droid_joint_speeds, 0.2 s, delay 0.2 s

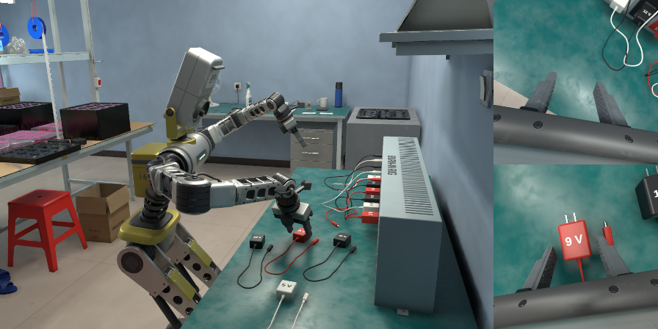R joints 99 58 -104 109 102 -54 -17, 466 -165 35, 21 45 -87, 90 -44 -1, 58. L joints 116 75 -88 116 82 -91 51, 450 352 206, 54 11 -84, 20 -98 0, 54. Torso joints 275. Base. Camera 529 -1414 605, -17 95 -27, 98 17 -3

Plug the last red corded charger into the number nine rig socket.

[-0.03, -0.01, -0.01, 0.01, -0.06, 0.06, 0.02, 0.84, 0.00, 0.00, 0.00, 0.00, 0.00, 0.00, 0.00, 0.51, 0.000, 0.000, 0.000, 0.00]
